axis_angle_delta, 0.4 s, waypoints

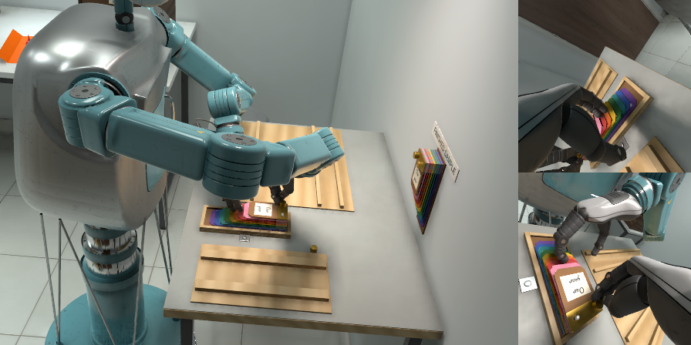R 444 -79 57, 0 -1 -100, -52 86 -1, 0, tips 10 54 117, 25 46 122, 8 58 126. L 339 -65 45, 31 -1 -95, -1 100 -1, 66, tips 15 -7 124, 21 -86 125, 4 -88 125. Base. Camera 389 -1080 808, 0 83 -56, 100 5 7

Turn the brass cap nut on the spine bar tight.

right position: 0.5 -0.4 -0.2; rotation: 0.02 -0.01 -1.00 30.3; thumb: 0.9 1.7 -1.0; index: -0.6 -0.9 -0.5; middle: -0.4 -2.4 -1.3
left position: 0.1 0.0 -0.2; rotation: 0.88 0.47 0.03 0.7; gripper: 6.6; thumb: 0.0 0.0 0.0; index: 0.0 0.0 0.0; middle: 0.1 0.0 0.0
base: 0.0 0.0 0.0
